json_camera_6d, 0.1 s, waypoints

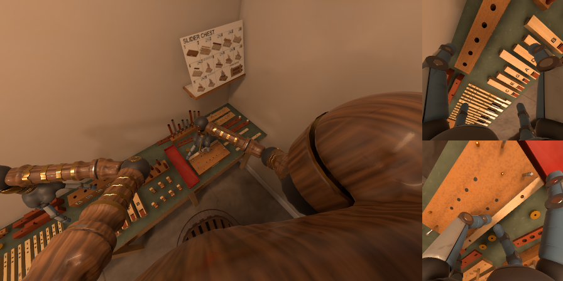R -54 57 1030, 0 55 83, -61 -66 44, 13, tips 0 -17 178, 137 0 164, 0 16 178, -137 0 164. L -703 280 695, 0 56 83, 91 -35 24, 195, tips 0 110 179, 110 0 179, 0 -110 179, -110 0 179. Base. Head -25 56. Camera 1715, 0 -55 -83
{"right": {"position": [-0.054, 0.057, 1.030], "rotation": [-0.791, 0.511, -0.337, -0.612, -0.660, 0.436], "gripper": 0.013, "thumb": [0.000, -0.017, 0.178], "index": [0.137, 0.000, 0.164], "middle": [0.000, 0.016, 0.178], "ring": [-0.137, 0.000, 0.164]}, "left": {"position": [-0.703, 0.280, 0.695], "rotation": [-0.424, -0.753, 0.503, 0.906, -0.352, 0.236], "gripper": 0.195, "thumb": [0.000, 0.110, 0.179], "index": [0.110, 0.000, 0.179], "middle": [0.000, -0.110, 0.179], "ring": [-0.110, 0.000, 0.179]}, "base": [0.000, 0.000, 0.000], "head": [-0.438, 0.980]}

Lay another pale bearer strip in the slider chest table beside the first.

{"right": {"position": [-0.055, 0.057, 1.030], "rotation": [-0.784, 0.515, -0.346, -0.620, -0.653, 0.434], "gripper": 0.019, "thumb": [0.000, -0.020, 0.179], "index": [0.146, 0.000, 0.157], "middle": [0.000, 0.019, 0.179], "ring": [-0.146, 0.000, 0.157]}, "left": {"position": [-0.704, 0.280, 0.695], "rotation": [-0.424, -0.754, 0.502, 0.906, -0.352, 0.236], "gripper": 0.195, "thumb": [0.000, 0.110, 0.179], "index": [0.110, 0.000, 0.179], "middle": [0.000, -0.110, 0.179], "ring": [-0.110, 0.000, 0.179]}, "base": [0.000, -0.001, 0.000], "head": [-0.435, 0.980]}
